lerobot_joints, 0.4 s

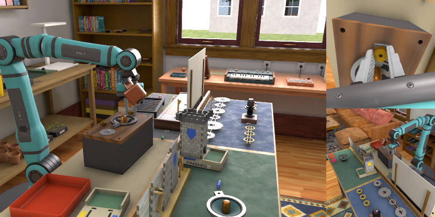R joints 9 -12 110 0 83 79, 501 -69 166, 0 0 -100, 100 4 0, 23. Base. Camera 697 -1325 604, -4 95 -32, 100 5 0
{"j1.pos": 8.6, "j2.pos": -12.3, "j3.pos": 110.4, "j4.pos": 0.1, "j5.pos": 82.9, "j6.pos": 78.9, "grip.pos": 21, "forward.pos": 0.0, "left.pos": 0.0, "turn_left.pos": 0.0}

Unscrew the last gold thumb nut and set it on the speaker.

{"j1.pos": 8.5, "j2.pos": -12.3, "j3.pos": 110.4, "j4.pos": -0.1, "j5.pos": 82.9, "j6.pos": 16.2, "grip.pos": 11, "forward.pos": 0.1, "left.pos": -0.2, "turn_left.pos": 0.0}
